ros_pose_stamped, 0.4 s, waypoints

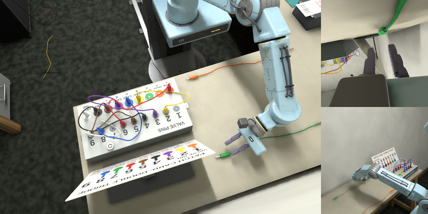R 744 -77 45, 14 -85 -50, 99 16 0, 27. Camera 871 -313 780, -42 7 -91, 30 95 -7
pose: {position: {x: 0.7441, y: -0.0767, z: 0.0453}, orientation: {x: 0.563, y: 0.659, z: -0.323, w: 0.379}}
gripper: {position: 0.0265}

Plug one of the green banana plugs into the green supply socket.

pose: {position: {x: 0.7579, y: -0.0953, z: 0.0130}, orientation: {x: 0.575, y: 0.649, z: -0.330, w: 0.373}}
